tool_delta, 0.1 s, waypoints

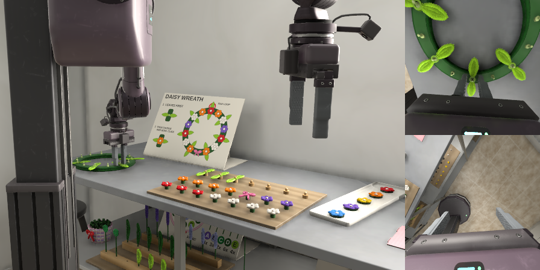R 166 103 661, 0 100 0, 8 0 -100, 110. L -314 405 1590, 0 100 0, 70 0 71, 25. Base. Camera 434, 0 18 98, 100 -1 0

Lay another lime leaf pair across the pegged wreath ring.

R500500500 L500500488500499500500 B500500500
